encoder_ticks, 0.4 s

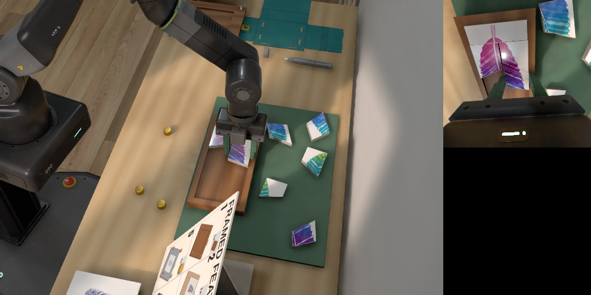R joints -20 50 79 0 51 99, 596 128 43, 0 0 -100, 98 19 0, 50. Torso joints 440. Base. Camera 865 -633 1039, -24 59 -77, 92 39 0
1818,2619,2946,2048,2626,3177,50,440,0,0,2048

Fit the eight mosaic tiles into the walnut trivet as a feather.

1818,2621,2946,2048,2626,3177,65,440,0,0,2048
